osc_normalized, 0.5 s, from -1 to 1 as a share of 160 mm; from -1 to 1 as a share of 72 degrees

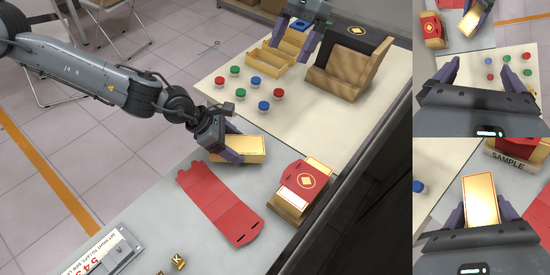R 478 -69 39, 53 45 -72, 65 -76 0, 69. L 458 138 219, -1 -47 -88, -95 29 -14, 94. Camera 729 -435 611, -45 45 -77, 73 69 -2

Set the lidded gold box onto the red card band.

[0.050, -0.444, 0.086, 0.000, -0.001, 0.338, -0.43, 0.000, 0.000, 0.000, 0.000, 0.000, 0.000, -1.00]
